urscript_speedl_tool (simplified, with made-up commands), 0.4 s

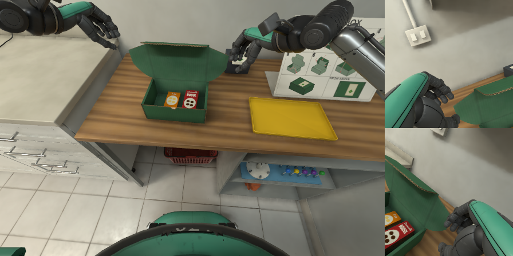R 136 262 430, -31 93 19, -25 -27 93, 29, tips 14 25 124, 21 69 126, 4 69 125, -12 69 121, -28 71 109. L -236 213 473, 42 85 33, -4 38 -93, 29, tips 15 -25 124, 21 -69 126, 4 -69 125, -12 -70 122, -27 -72 109. Base. Head 0 49. Camera 479, 0 82 57, 100 0 0

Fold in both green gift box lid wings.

right: speedl(in_tool([-0.001, 0.089, -0.011, -0.11, 0.22, 0.65]), a=5)
right: rq_move(177)
right: set_thumb([0.000, 0.000, 0.000])
right: set_index([0.000, 0.000, 0.000])
right: set_middle([0.000, 0.000, 0.000])
right: set_ring([0.000, 0.000, 0.000])
right: set_little([0.000, 0.000, 0.000])
left: speedl(in_tool([-0.030, -0.062, 0.061, -0.27, 0.14, -0.12]), a=5)
left: rq_move(177)
left: set_thumb([0.000, 0.000, 0.000])
left: set_index([0.000, 0.000, 0.000])
left: set_middle([0.000, 0.000, 0.000])
left: set_ring([0.000, 0.000, 0.000])
left: set_little([0.000, 0.000, 0.000])
set_base([0.000, 0.000, 0.000])
set_head([0.00, 0.00])
